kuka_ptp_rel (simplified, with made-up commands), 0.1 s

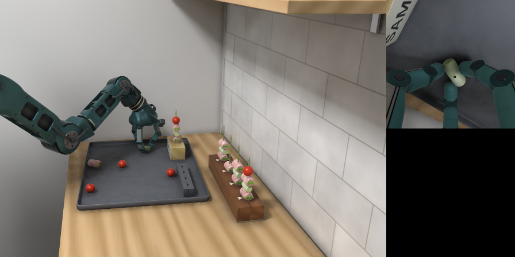R joints -43 37 81 -22 -80 -143, 511 363 24, 5 12 -99, -100 -8 -6, 22, tips 0 -18 153, 18 11 154, -16 9 154. Torso joints 633. Base. Camera 355 -980 587, 22 91 -35, 97 -24 1

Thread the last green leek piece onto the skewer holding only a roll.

PTP_REL {A1 -0.01, A2 -0.07, A3 0.19, A4 0.00, A5 -0.09, A6 -0.03}
GRIP(8.0)
